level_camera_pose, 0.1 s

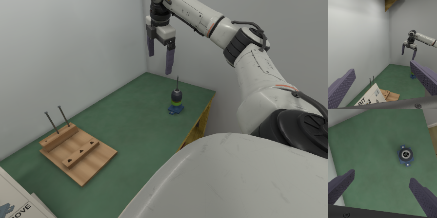R -19 257 653, -4 96 28, 54 26 -80, 128. L -358 47 -70, 9 7 99, 99 -11 -8, 128. Base. Head -58 38. Camera 519, 0 62 79, 100 0 0
R495564413496596528554526420128 L411512233509507599599489492128 B500500500 E500500

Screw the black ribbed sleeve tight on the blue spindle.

R491563413495594533557530424128 L411512233509507599599489491128
